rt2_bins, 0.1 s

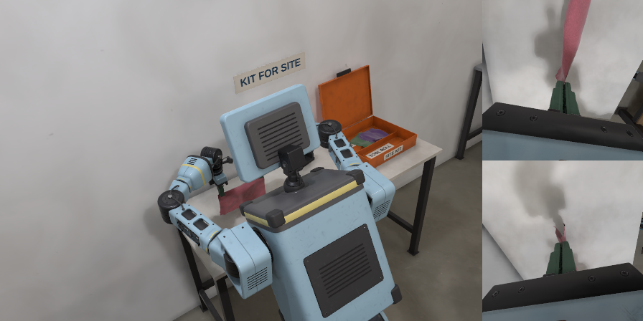R 566 -118 156, -1 5 -100, -100 0 1, 2. L 564 89 155, -1 -4 -100, -100 3 1, 3. Base. Camera -680 534 1213, 75 -34 -56, -49 -86 -13

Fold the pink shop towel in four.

0 128 128 128 128 128 128 255 128 128 128 128 128 128 242 128 128 128
